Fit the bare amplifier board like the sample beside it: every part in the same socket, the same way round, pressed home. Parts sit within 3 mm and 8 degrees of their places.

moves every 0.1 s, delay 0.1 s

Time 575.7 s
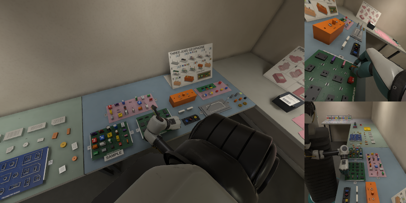C551 R534674342510597523594483529000t515541623i516555626m507545563r490543556l478542551e549630256 E459552

R499502499t506535480i509463476
R499502499t506536479i509462475
hold
R499505498500500499500
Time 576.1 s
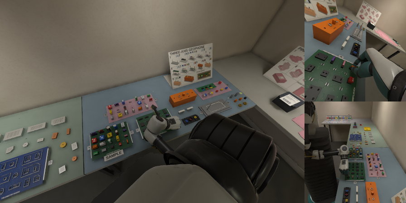C551 R534673341510597523594484529000t515541623i516554625m506545563r490543556l478542551e548630255 E459552

R500509497
R500509496
hold
R500509500
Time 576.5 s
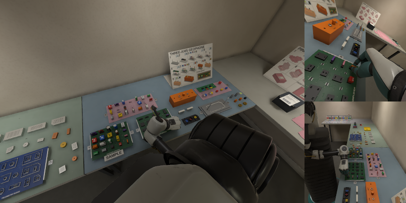C551 R534674341511596524594482529000t515542623i516555626m507545563r490543556l478542551e548630255 E459552

R498509503
hold
R499508500
R501509497
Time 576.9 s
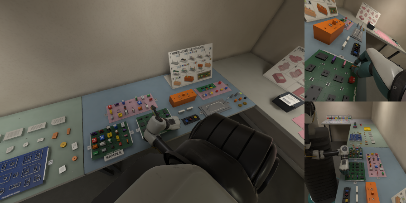C551 R534674342511596524594482529000t515542623i516555626m507545563r490543556l478542551e548631256 E459552

R502509494
hold
R500509496
R499509499
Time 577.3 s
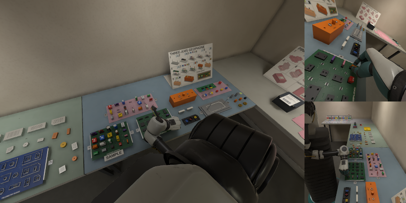C551 R535674341511596525594482529000t516543622i516556626m507545563r490543556l478542551e548630255 E459552

R498509501
R499509500
R500509498
R500509498
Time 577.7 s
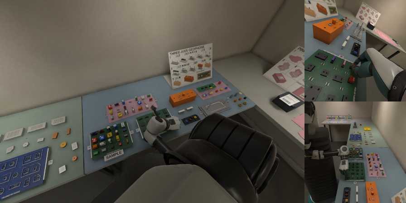C551 R534675342511596524594482529000t515545622i516557626m507545563r490543556l478542551e548631256 E459552

hold
hold
R499504498
R499500498t504524487i507467483
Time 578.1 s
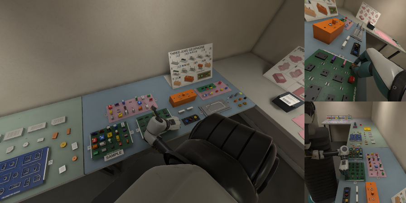C551 R534675342511596524594482529000t516545621i516558626m507545563r490543556l478542551e548631255 E459552

R499500499t501509497i502488496
Rt500499500i500501500
R498501498t500498500i499503500
Rt500496500i499504500
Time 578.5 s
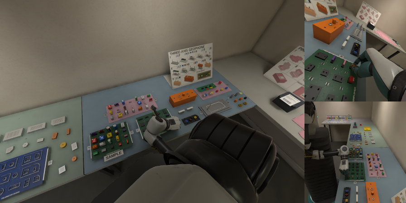C552 R534674341511597523594483529000t515544622i516560627m507545563r490543556l478542551e547630254 E459552

Rt500490501i500504499m500498503r500498504l500498503
Rt500489502m500499507r500499504l500499503
Rt500492502i500501499m500501506r500498507l501498506
R499497500i500499500m500500503l500499504
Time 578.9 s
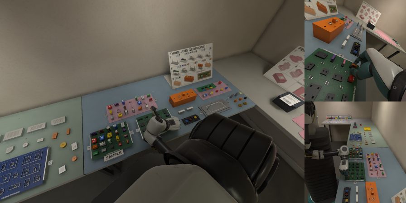C552 R534675341511597523594483529005t515533623i516564626m507543568r490541559l478541553e547630254 E459552

R499490500m500500502r500500504l500500503
R499484500m500500502r500500502l500500502
R499488500m500500502r500500502
Rm500500502
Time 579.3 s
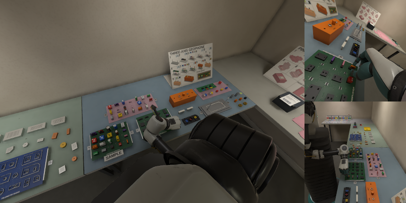C552 R534671341511597523594483529007t515531624i516563626m507544571r490541564l478540558e548630255 E459552

Rm500500502r500500501l501500501
Rm500500502r500500501
Rm499500502
Rl500499501
R498499501m500500501
hold
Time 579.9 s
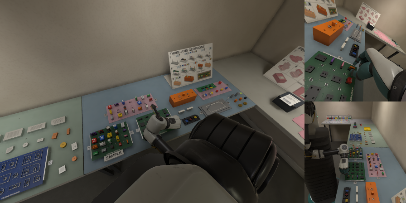C552 R534671341511597523594483529007t515531624i516563626m506543574r490540566l479539560e548630255 E459552

R498499501
hold
hold
hold
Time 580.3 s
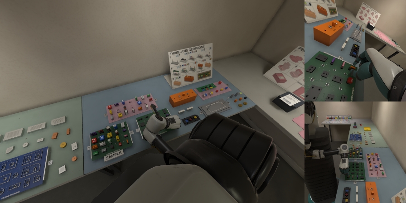C552 R534671341511597523594483529007t515531624i516563626m506543574r490540566l478539560e548631255 E459552

R501497500499496501500
R503495501498492502500t500505500i500494500
R503496501498494502500
Rt500505500i501494500
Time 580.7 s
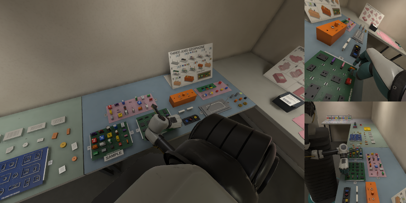C552 R535670341507597521592486537001t515535624i516559626m506543574r490540566l478539560e552629255 E459552

Rt500504500i501494500
Rt500504500i501494500
Rt500504500i501495499
Rt499505500
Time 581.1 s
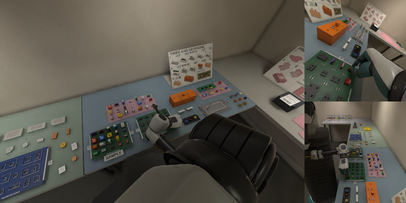C552 R535670341506597521592486537000t515539624i517553626m506543574r490540566l478539560e552629255 E459552

Rt500504498i501495498
Rt500504499i500499500m500500499r500500499l500500499
Rt500503499i499501500
Rt500506499i499499500
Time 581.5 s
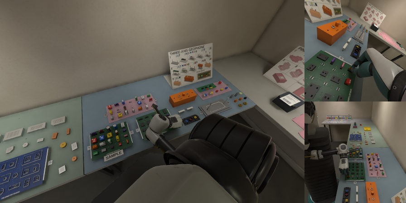C552 R535670341506598521592486537000t515538625i517550625m506544574r490540566l478539559e552629255 E459552

Rt500506499i500497499m500500499r500500499l501501499
Rt501507498
R498500499t501507498i501495498m500500497r500500498l500501498
R498501498t501506498m500500497r500500497l500500498
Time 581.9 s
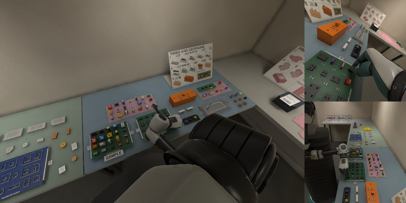C552 R535670341506597521592486537000t515541625i517552626m507544573r490540565l479540558e552629255 E459552

R498503498m500500497l500500498
R498504499m500500498r500501498l500500498
R499503500t500506498i501493498
R499503500t501508497i502489496
